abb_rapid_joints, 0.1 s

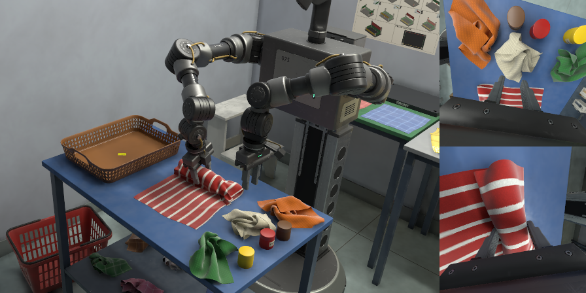R joints 97 6 -120 81 -69 28 68, 494 -105 43, -32 -3 -95, -94 -9 32, 59. L joints 114 14 -123 97 -61 20 -99, 539 140 143, 0 0 -100, 100 -1 0, 34. Torso joints 703. Base. Camera 1591 918 947, -67 -58 -47, -68 73 7
T_ROB_R: MoveAbsJ [96.7,6.0,-119.8,81.1,-69.0,28.3,68.3], vmax, fine, tool0;
T_ROB_R: g_MoveTo 58.8;
T_ROB_L: MoveAbsJ [113.7,14.1,-122.9,97.4,-60.7,19.6,-98.8], vmax, fine, tool0;
T_ROB_L: g_MoveTo 33.7;
Set_torso [702.5];
Set_base [0.0,0.0,0.0];

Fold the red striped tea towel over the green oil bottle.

T_ROB_R: MoveAbsJ [95.8,2.6,-122.8,72.7,-71.4,36.6,61.9], vmax, fine, tool0;
T_ROB_R: g_MoveTo 48.9;
